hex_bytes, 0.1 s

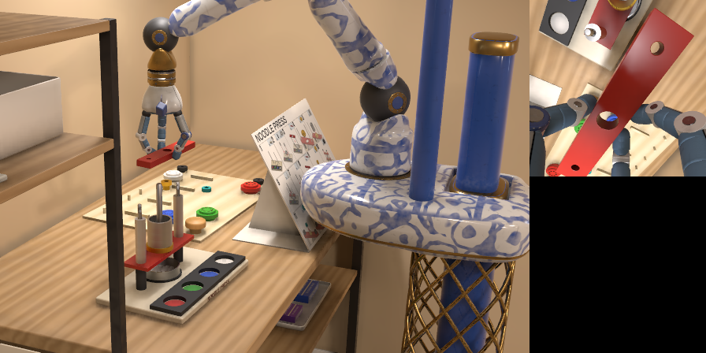R -209 484 1631, 0 100 0, -92 0 40, 31, tips 0 -31 147, 14 13 144, -15 13 144. Base. Camera 725, 1 31 95, 100 -3 0

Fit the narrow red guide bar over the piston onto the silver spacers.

90F78B7EC800800800E2B800800800800800800800800800800800800
